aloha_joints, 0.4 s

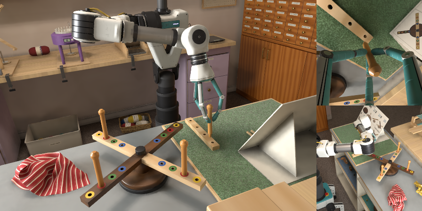R joints 108 37 -106 120 80 -72 71, 596 -64 129, 28 7 -96, 93 23 29, 10, tips 0 -12 197, 10 6 198, -10 6 198. Torso joints 318. Base. Camera 1261 -475 588, -85 28 -46, 34 94 -6
[1.889, 0.654, -1.854, 2.093, 1.398, -1.257, 1.232, 0.06, 0.000, -0.012, 0.197, 0.010, 0.006, 0.198, -0.010, 0.006, 0.198, 0.318, 0.000, 0.000, 0.000]

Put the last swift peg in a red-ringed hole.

[2.025, 0.884, -1.833, 2.224, 1.528, -1.375, 1.286, 0.06, 0.000, 0.005, 0.191, -0.014, -0.008, 0.186, 0.014, -0.008, 0.186, 0.319, 0.000, 0.000, 0.000]
